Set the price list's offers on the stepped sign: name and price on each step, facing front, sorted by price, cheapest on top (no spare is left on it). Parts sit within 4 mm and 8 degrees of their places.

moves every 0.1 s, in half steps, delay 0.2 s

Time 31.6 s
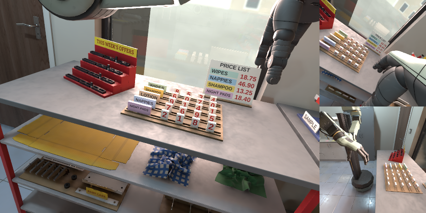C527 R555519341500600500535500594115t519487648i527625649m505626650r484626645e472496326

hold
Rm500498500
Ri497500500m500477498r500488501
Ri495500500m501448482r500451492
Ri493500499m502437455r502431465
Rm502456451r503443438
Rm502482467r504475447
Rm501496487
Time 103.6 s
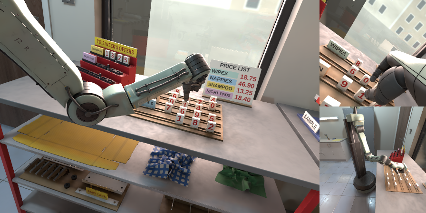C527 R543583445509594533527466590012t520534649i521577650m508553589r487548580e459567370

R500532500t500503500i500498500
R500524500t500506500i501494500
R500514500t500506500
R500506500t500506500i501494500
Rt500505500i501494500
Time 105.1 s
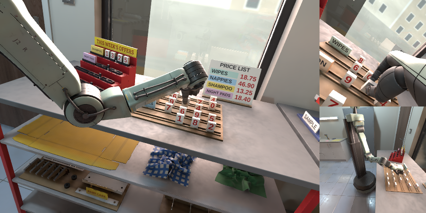C527 R543587445510594533527466590000t520542649i522569650m508553582r487549573e457568369

R446418532497506501500
R428428540497506501500r500501498
R417442544497508501500
R410454545498508504500
R407464548498508504500
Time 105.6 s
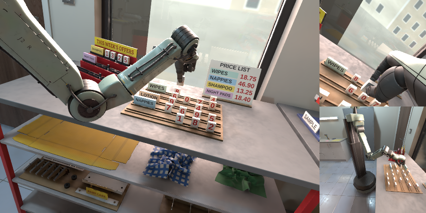C527 R532564453511594531532467589000t519542648i522569650m508554578r487550570e456567375

R404470549497508501500
R400476548497510501500
R400480548497510501500
R400484548497508501500
R400488548497508503500t502508498
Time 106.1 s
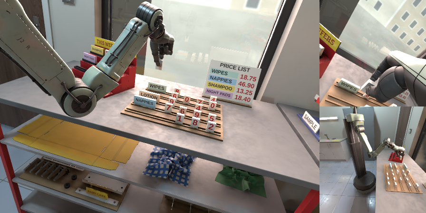C527 R506554466513595528541470586000t519542648i522569650m508554578r487551569e445570384

R400492548498508504500
R400494550497508501500
R402498551497508501500
R401502552497508501500
R401508552497508501500
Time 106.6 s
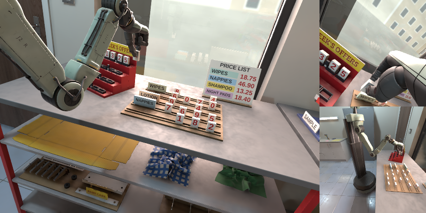C527 R478551479514596524548472583000t520542649i522569650m508554578r487551569e431572393

R403514551499508502500
R405524552499508502500
R408532551497506501500
R414536547499506502500
R425536541500504500500
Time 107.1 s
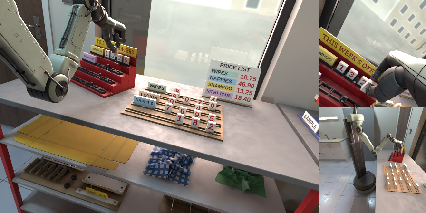C527 R451555494514597521556474579000t520542649i522569650m508554578r487551569e417571400

R441532532500502500500
R460524523
R478514512
R492506503
hold
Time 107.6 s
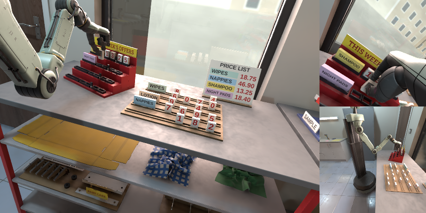C527 R433563505515597520559475577000t520542649i522569650m508554578r487551569e407571402

R500500500
hold
R500510500499500502500
R502528501
R503534503497500501500
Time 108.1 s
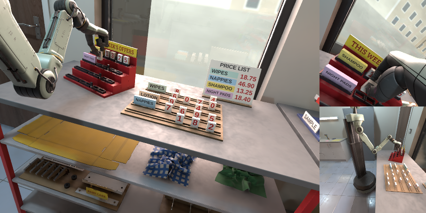C527 R432564505514597520559475577000t520542649i522569650m508554578r487551569e407571402

R501528503
R500522500
R499520497
R501516498
R500506500
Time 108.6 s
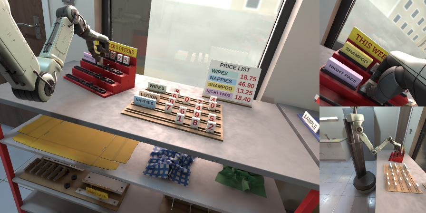C527 R432572506513597518559477577000t520542649i522569650m508554578r487551569e407572399

hold
hold
R500500500t501505499i500496499
Rt500502500i500499500
Rt500499500i500501500
hold
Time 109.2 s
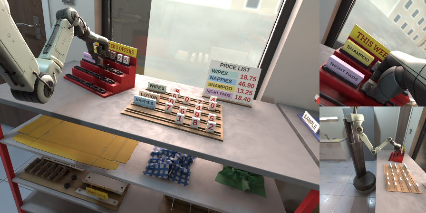C527 R432574506514597519559477577000t520542649i522569650m508554578r487551569e407573398

Ri500501500
Rt500499500i500501500
Rt500497500i499503500
Rt500495500i499504500
Rt500497500m500500502r500499503
Ri500502500m500498505r500499506
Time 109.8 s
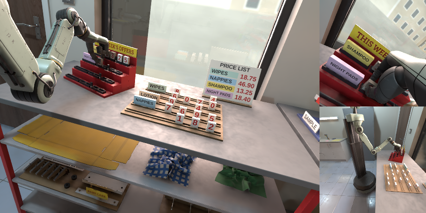C527 R432574506514597519559477577005t519539649i521573650m508554578r487551569e407573398

R500496500i500501500m500499504r500499507
R501484498i500501500m500498505r500499506
R502466494m500498505r500499504
R512448486r500499503
R523438475500498500500t500499500i500501500m499500503
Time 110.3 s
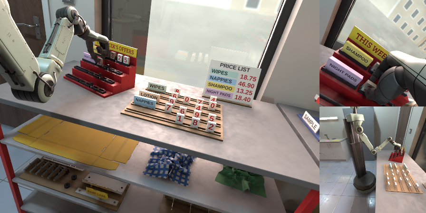C527 R432571505514597519559477577008t519536649i521576650m509551584r487549577e407573398

R541438463502494501500t500498500
R558446453503492499500i499501500m500501501
R575462449501492498500m500501501
R586478449501492498500m500501501
R593494452503492499500m500501501
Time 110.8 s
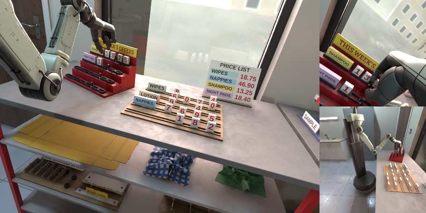C527 R443556496513597521555475580010t519535649i521577650m508551588r487548580e412571400

R595504457503490499500m500501501
R597514464503490499500
R598520471503490499500
R600528476503490499500
R601532481503490497500
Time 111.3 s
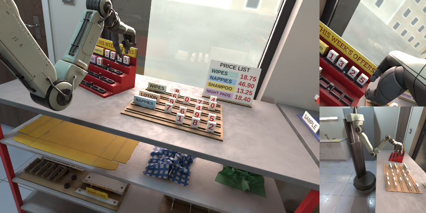C527 R468556484512596525547473584011t519535649i520577650m508552589r487548580e424573392

R599534486503490497500
R597536490503490497500
R595538494503490499500
R596540498503492499500
R597540501503492497500
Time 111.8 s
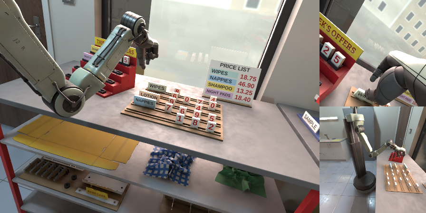C527 R496565480511595528537470588011t519535649i520577650m508552590r487548580e436573386

R596542503503492497500
R595540504503492497500
R594540508503492497500
R583536508503494497500
R569530506503496499500
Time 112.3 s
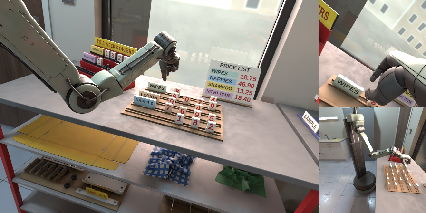C527 R523576480510595531529467590011t519535649i520577650m508552590r487548580e449568385

R550520505
R533512505
R516506502
R504502502
hold
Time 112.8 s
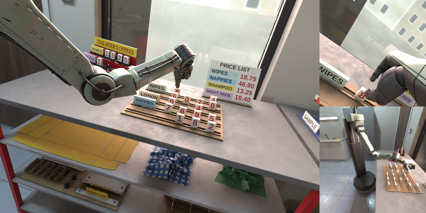C527 R538583481509594533527466590011t519535649i520577650m508552590r487548580e460560387

hold
R499516502
R498534504
R499540502
R500534500t500502500i500498500
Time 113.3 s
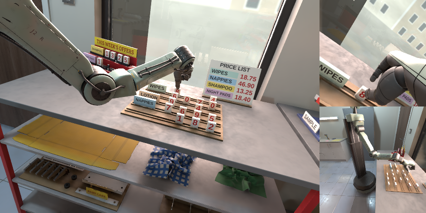C527 R538586481509594533527466590011t519535649i520577650m508552590r487548580e460560387

R500524500t500505500i501494500
R498514499t500505500
Rt500505500i501494500
Rt500505500i500494500
R500500500t500505500i500494500
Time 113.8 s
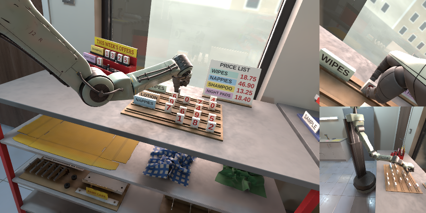C527 R538593481509594533527466590004t519539649i521572650m508552590r487548580e459561387

Rt500503499i500497499
Rt501506497i501494497m500500497r500501497
Ri501494497m500499496r500500496
Rt500508498i501492498m500500496
R500500500m500500496r500500497
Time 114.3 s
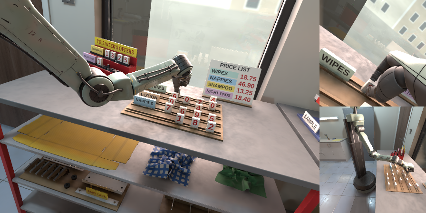C527 R538593481509594533527466590001t519541648i522569650m508552588r487549578e459561386

Rm500500496r500500497
Rt501508498i501493498m500500496r500500497
Rm500500496r500501497
hold
R500492500m500501497r500501498
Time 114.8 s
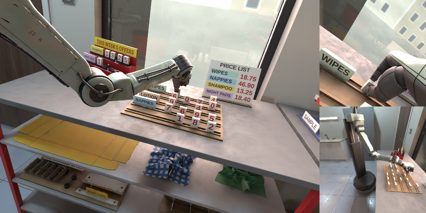C527 R538593481509594533527466590000t519541649i522568651m508552581r487548573e459561386

R500476500
R492454499500502500500r500501498
R477436497498504499500
R458424496498506499500
R440420495497506501500
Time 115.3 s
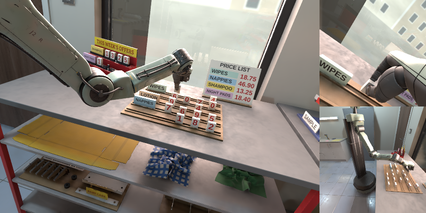C527 R537587481510594533528466590001t519541649i522568651m508553578r487550570e458561387

R422426494497508501500
R414436495497510501500
R407444494497510503500
R402450497497510503500
R397458499497510503500
